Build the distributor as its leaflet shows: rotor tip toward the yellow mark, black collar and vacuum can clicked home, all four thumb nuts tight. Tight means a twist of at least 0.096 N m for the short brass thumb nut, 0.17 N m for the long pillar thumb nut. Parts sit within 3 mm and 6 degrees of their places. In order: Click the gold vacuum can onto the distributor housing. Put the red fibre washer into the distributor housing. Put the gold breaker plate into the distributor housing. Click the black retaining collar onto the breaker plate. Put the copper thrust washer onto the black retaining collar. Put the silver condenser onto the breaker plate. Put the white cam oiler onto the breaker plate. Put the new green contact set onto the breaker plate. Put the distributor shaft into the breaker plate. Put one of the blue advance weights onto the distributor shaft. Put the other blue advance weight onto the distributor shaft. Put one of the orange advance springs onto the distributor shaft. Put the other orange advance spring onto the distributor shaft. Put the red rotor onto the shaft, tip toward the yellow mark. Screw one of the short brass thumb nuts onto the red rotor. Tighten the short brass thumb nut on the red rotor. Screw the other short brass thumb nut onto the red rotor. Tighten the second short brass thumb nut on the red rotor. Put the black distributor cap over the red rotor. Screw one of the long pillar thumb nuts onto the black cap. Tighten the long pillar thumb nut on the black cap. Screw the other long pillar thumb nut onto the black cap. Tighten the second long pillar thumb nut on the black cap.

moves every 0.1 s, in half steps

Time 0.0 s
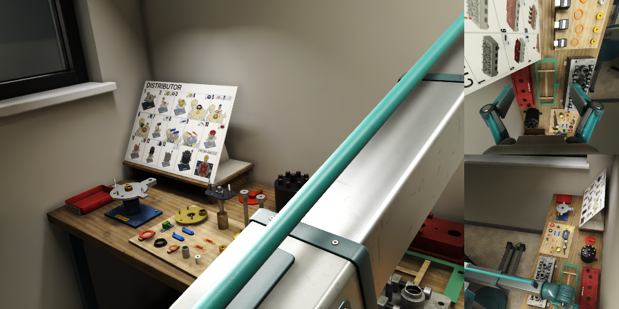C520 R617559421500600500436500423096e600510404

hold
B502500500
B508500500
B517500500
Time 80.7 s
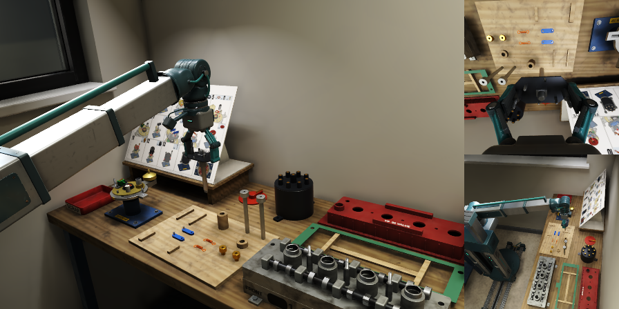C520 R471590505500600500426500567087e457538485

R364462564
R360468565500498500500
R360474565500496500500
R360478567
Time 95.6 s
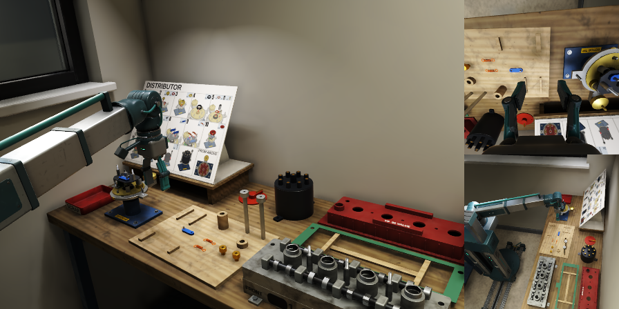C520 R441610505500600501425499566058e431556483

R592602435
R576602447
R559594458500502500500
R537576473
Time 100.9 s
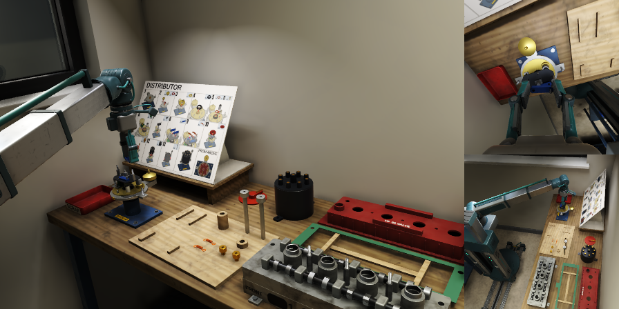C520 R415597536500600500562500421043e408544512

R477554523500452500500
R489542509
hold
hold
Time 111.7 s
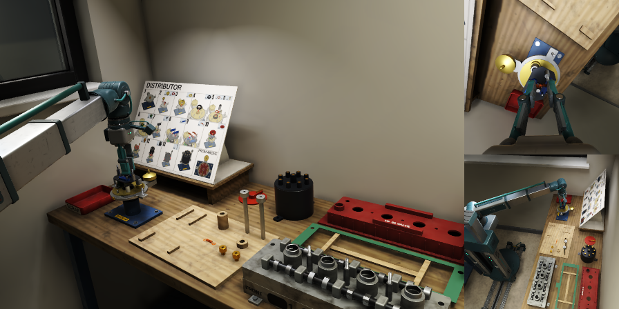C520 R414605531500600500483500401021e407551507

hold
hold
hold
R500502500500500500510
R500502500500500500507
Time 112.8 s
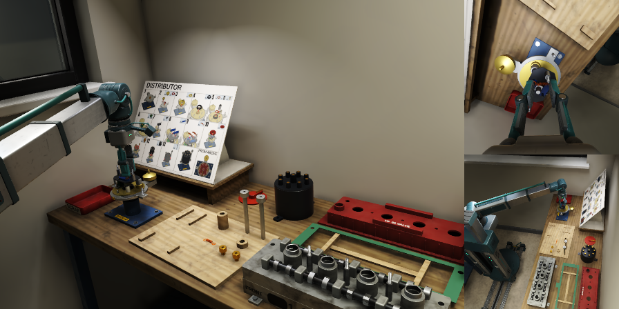C520 R414606531500600500483500401028e407552507

R505488496500506500500
R512478489500514500500
R536474468500538500500
R564484446500566500503
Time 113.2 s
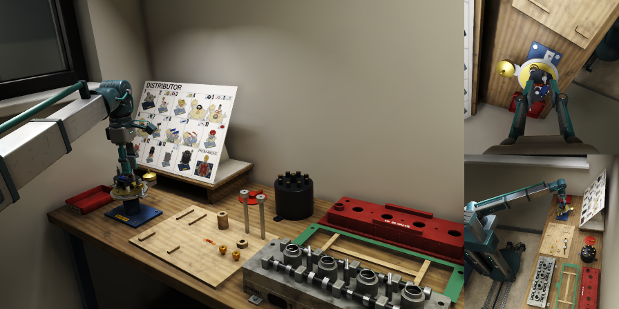C520 R417603529500600500473500404028e409550506

R591502425500590500500
R605522413500606500504
R611538408500612500500
R612550407500614500500
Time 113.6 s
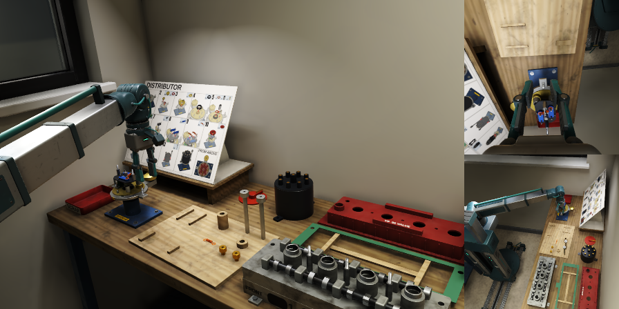C520 R433606516500600500426500432032e421551494

R612556407500614500500
R611562408498614501503
R609564409499614498500
R608568411499612498500
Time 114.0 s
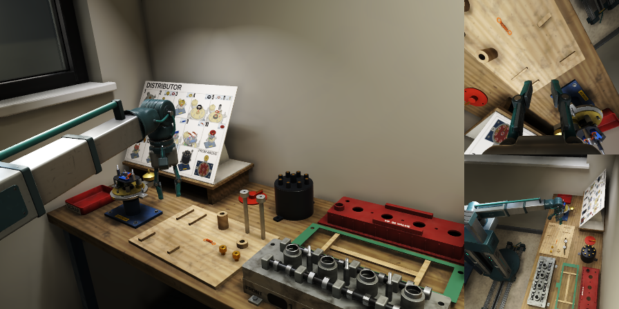C520 R450616501500600500401500487035e436559481

R608570411499610498500
R606572412500608500500
R600572417500602500500
R591570425500594500500
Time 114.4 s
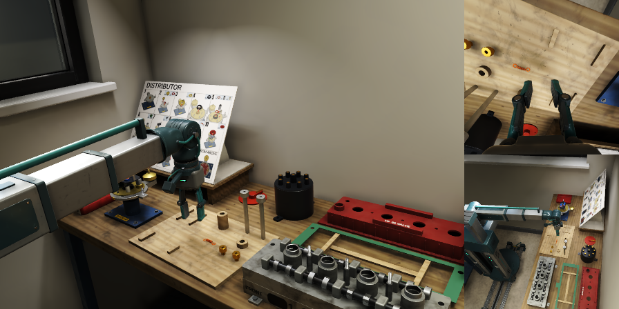C520 R466627488500600501410499543035e450569469

R569558442499572498500
R549544459499550498500
R527528476499528498500
hold
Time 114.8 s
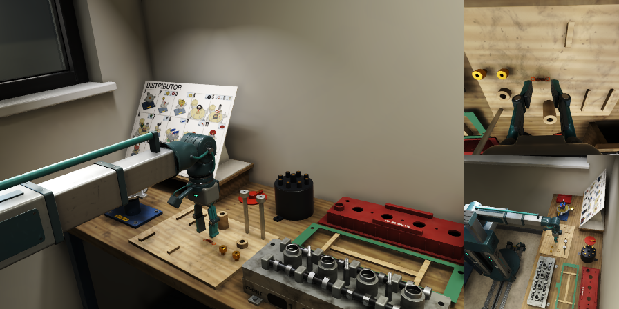C520 R474634482500600500425500566035e458576462

hold
R500502500500502500500
R500500500
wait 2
R500508500
R500518500
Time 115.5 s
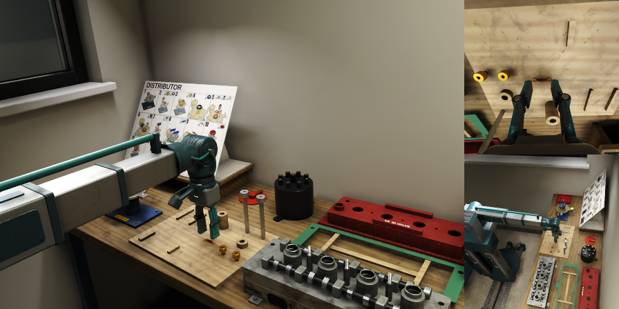C520 R474634481500600500426500567035e458577462

R498526501500502500500
R498528501
R498522501
R500512500
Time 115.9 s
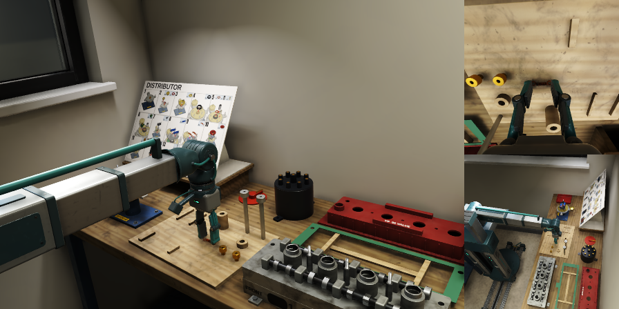C520 R474638481500600500427500568035e458580462

hold
hold
R500500500500500500477
hold
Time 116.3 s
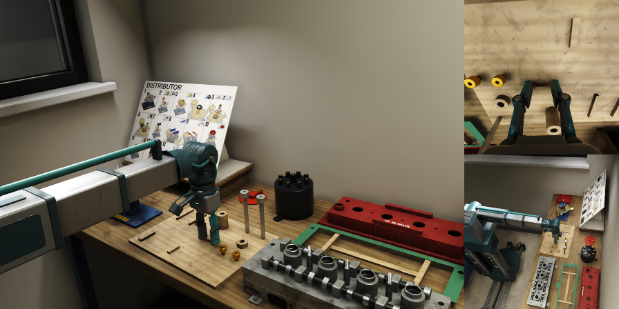C520 R474639481500600500427500568034e458580462

hold
hold
hold
hold
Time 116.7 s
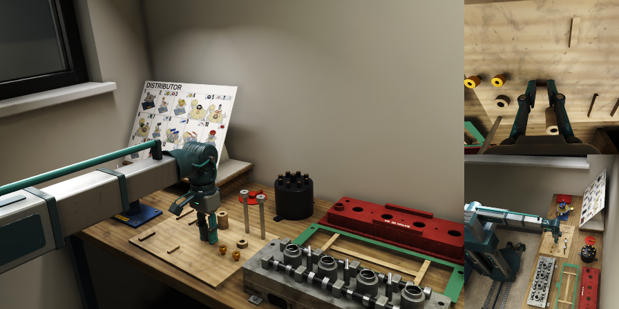C520 R474639481500600500427500568021e458580462

hold
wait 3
R494488505500494500500
R485472513500486500500
R463450530500466500500
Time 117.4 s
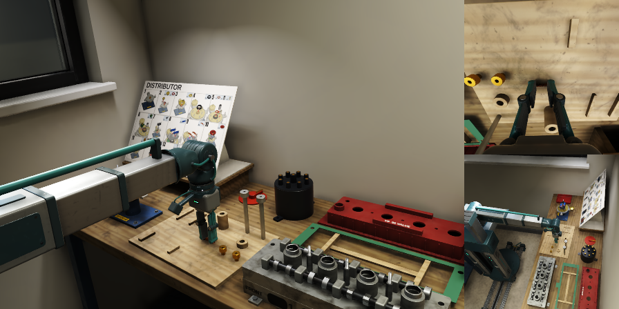C520 R473637482500600500425500566021e458579463

R439432548500446500500
R419420566500426500500
R407414576500416500500
R403414580500410500500
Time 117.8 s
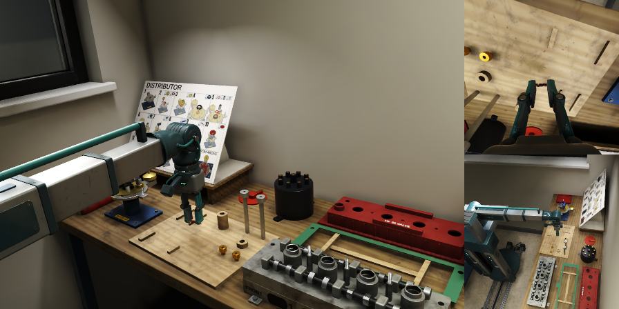C520 R463626491500600500407500538021e448570470

R400416583500406500500
R397420583500404500500
R395422584498404501500
R394424585500402503500
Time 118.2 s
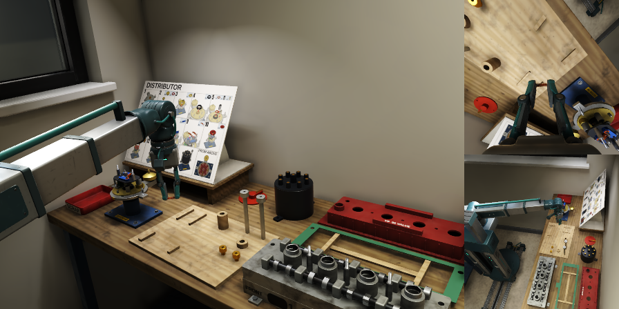C520 R447613504501600500401501488021e435558482

R394426588500402503500
R391432591501400502500
R388436591501398502500
R386446592500394500500
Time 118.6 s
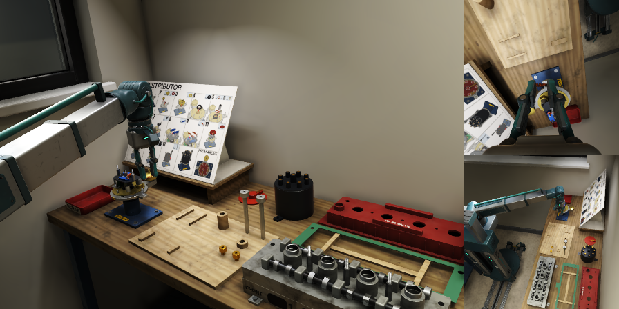C520 R430602517500600500421500439021e421549495

R385456593500394500500
R389484589500398500500
R400510583501406502500
R425532560501430502500
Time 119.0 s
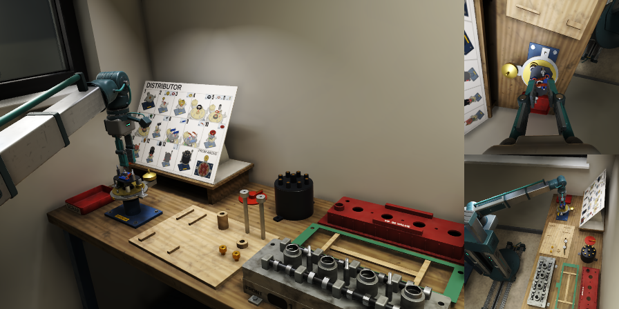C520 R413598531500600500465500406021e406545508

R455540537501458502500
R478532517500480500500
hold
R498508501
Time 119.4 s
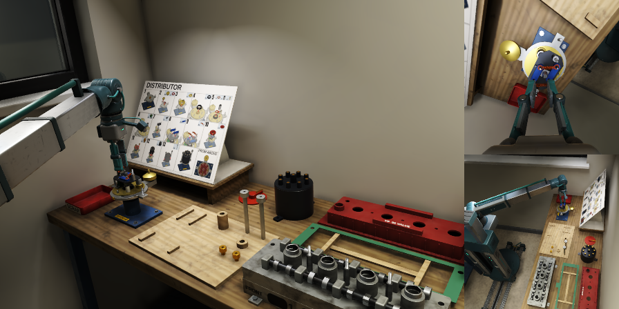C520 R407603536500600500483500401021e401549512

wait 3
R500500500
hold
hold
R500502500
R500504500
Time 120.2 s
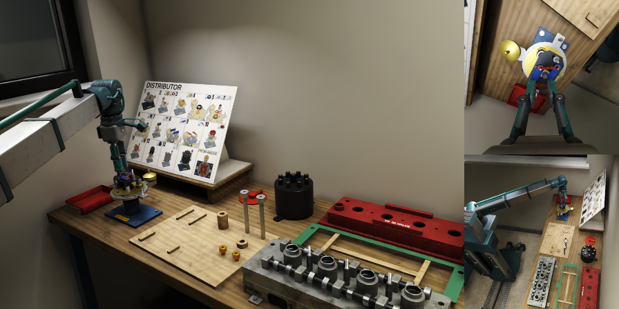C520 R407603536500600500483500401021e401550512

R500508500
R500510500
R500510500
R500510500
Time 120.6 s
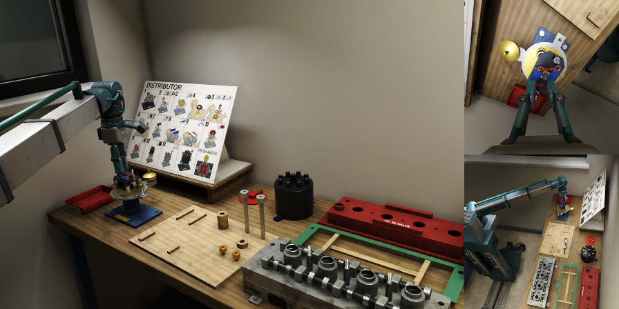C520 R407605536500600500483500401021e401551512

hold
hold
hold
R501502502500500500510
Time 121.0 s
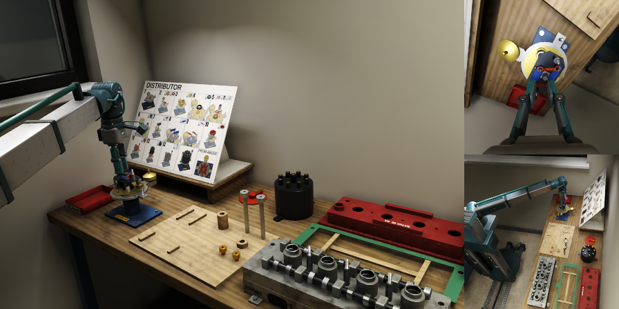C520 R407605536500600500483500401021e401551512

R501502502500500500507
hold
hold
hold
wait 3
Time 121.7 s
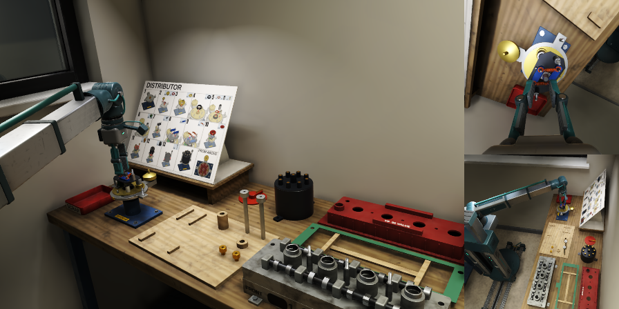C520 R407605536500600500483500401028e402552512

R503484497500502500500
R511468491500506500500
R539454471500522500500
R569450448500540500500
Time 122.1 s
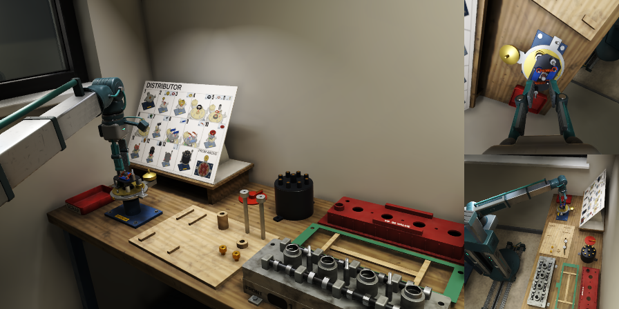C520 R410601534500600500477500403028e403549511

R599452431500558500500
R617458424500570500504
R631466428500578500500
R637472435500584500506
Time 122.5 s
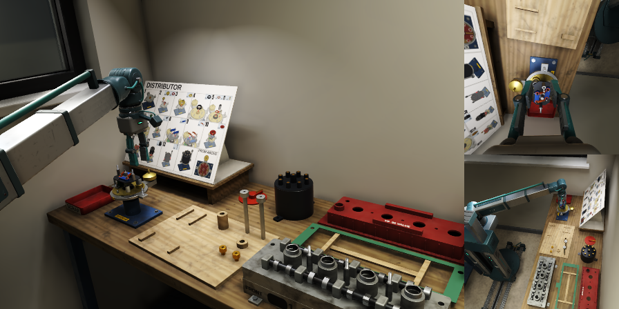C520 R428594523500600500444500417034e417543501

R644478446500588500500
R647484458500592500503
R653492474500594500500
R654498490500596500500
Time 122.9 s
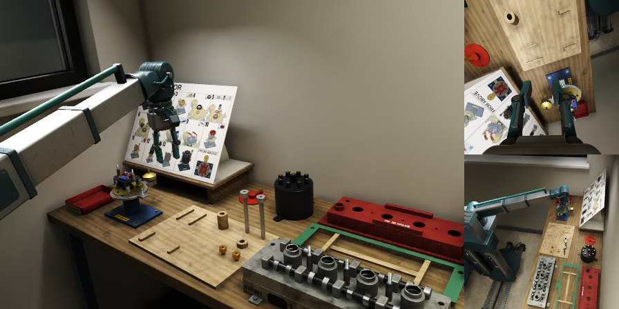C520 R451592517499600500411500454037e437540495

R654506509499598498503
R652514524499598498500
R646524542499596498500
R641532557500592500500
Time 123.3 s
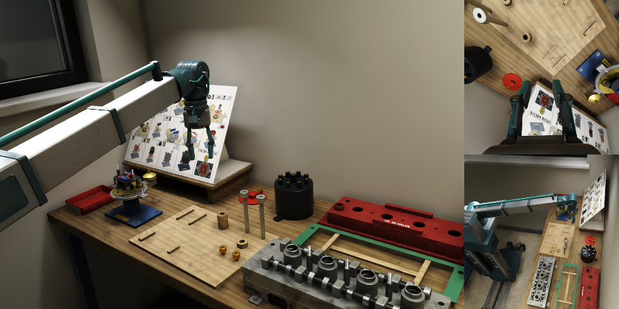C520 R474594520500600500400500505040e459541499

R632542568500588500500
R622554579500582500500
R612568582499576498500
R601580584500570497500
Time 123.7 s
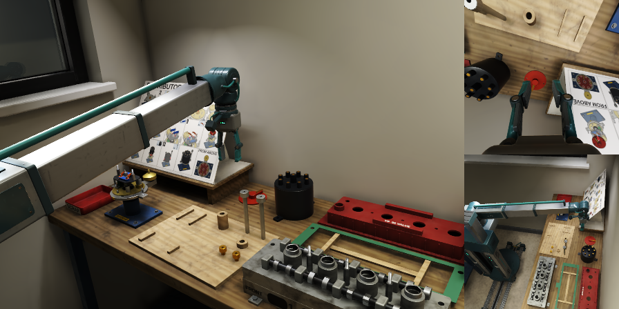C520 R494603532499600500412500547040e478547510

R587598581500560497500
R575610573502552499500
R556626557500540500500
R540628542500528500500
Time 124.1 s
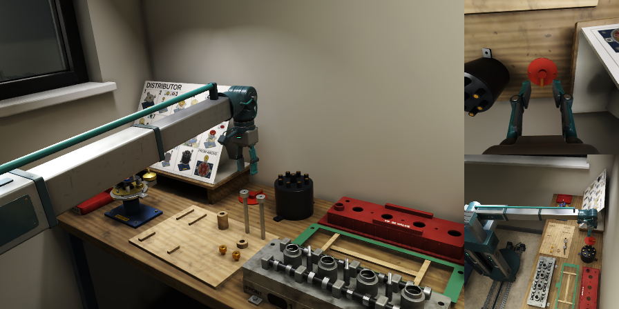C520 R505620543500600500428500569040e490562522

R522614526500516500500
R510586515
R504552505
hold
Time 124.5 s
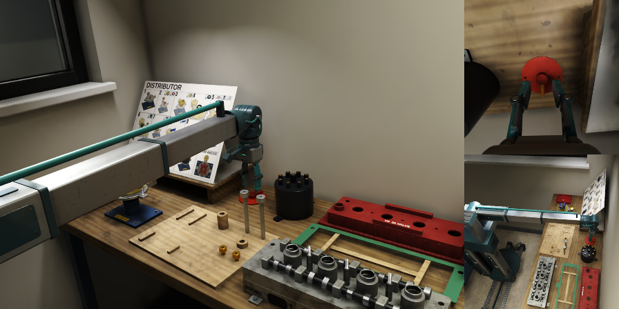C520 R507633546500600500431500573040e492575526

hold
hold
hold
R498506501
R498512501500502500500
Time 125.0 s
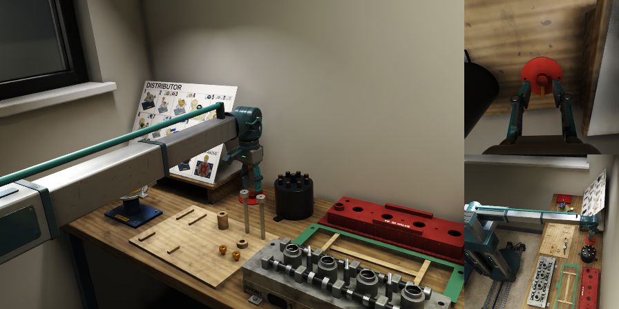C520 R507634546500600500431500573040e492577526

R498526501
R498536501
R500536500
R500530500
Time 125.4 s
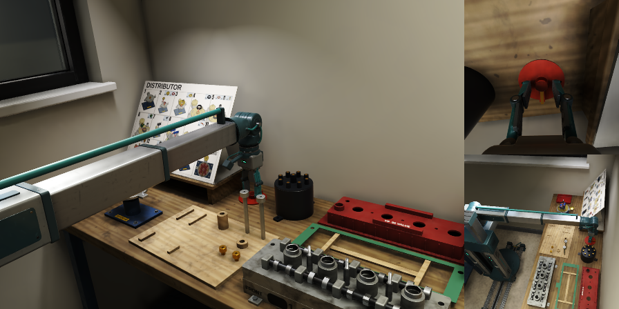C520 R507639546500600500432500573040e492581526

R500518500
hold
hold
R500500500500500500476
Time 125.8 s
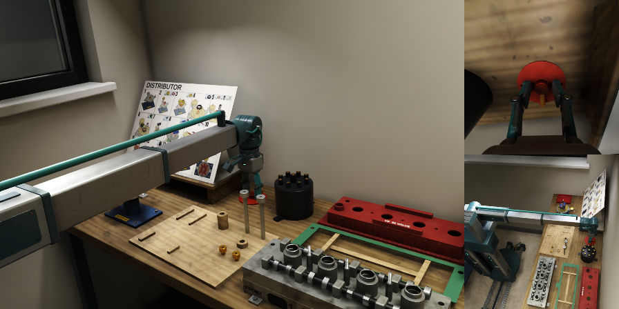C520 R507641546500600500432500573040e492583526

hold
hold
hold
hold
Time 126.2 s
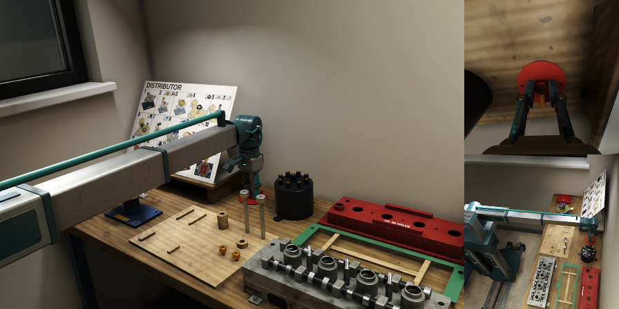C520 R507641546500600500432500573025e492583526

hold
hold
hold
R495490491500494500500
R489480478500486500500
